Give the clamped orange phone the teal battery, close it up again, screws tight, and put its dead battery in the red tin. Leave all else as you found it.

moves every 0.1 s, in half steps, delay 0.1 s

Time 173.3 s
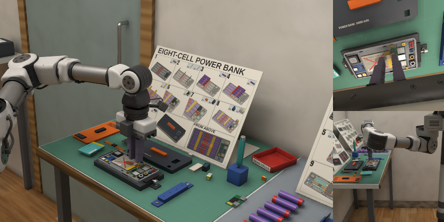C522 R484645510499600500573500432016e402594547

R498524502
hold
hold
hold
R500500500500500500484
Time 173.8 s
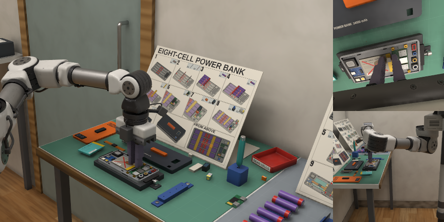C522 R484648510499600499573500432016e401597548

hold
hold
hold
R500500500
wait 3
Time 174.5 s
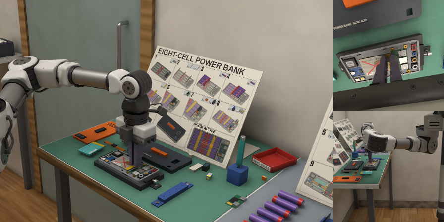C522 R484648510499600499573500432008e401597548

R500494500
R500484500
R508470500
R524466503
R560478507
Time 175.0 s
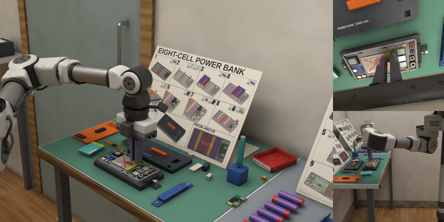C522 R485644510499600499573500432008e402595547

R596492510
R618500513
R621502515
R619504515
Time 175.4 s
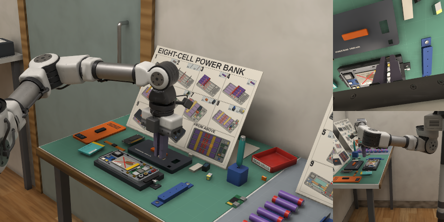C522 R507643512498600499573500432008e423593544

R614508513
R586524510
R552538506
R522532503
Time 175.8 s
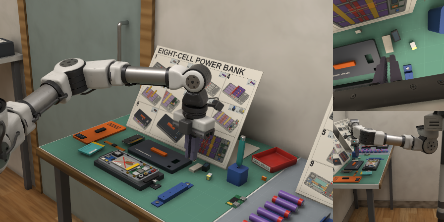C522 R523646514498600499573501432008e436595540

hold
R500502500500500498500
hold
hold
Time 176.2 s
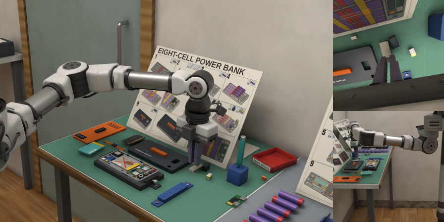C522 R525649514499600499573500432008e438597539

R500510500
R498522502500502500500
R498524502
R498518502
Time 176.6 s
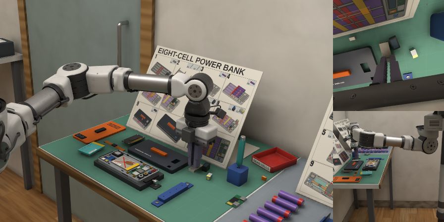C522 R525652514499600499573500431008e438598540

R500508500
hold
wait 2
R500500500500500500510
R500500500500500500508
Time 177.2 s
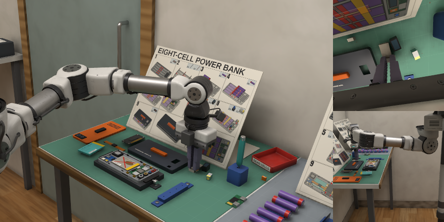C522 R525653514499600499573500431008e438599540

hold
hold
hold
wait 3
R498476500500498500500
